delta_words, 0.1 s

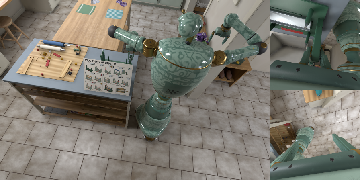R 774 809 1055, 0 100 0, 99 0 -13, 110. L 49 1071 1048, -8 79 -61, 99 0 -13, 28. Base. Camera 1219, 7 84 54, 100 -9 0

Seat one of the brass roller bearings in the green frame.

R right 0 L down 26 tipaway 0 close 28 B500500500
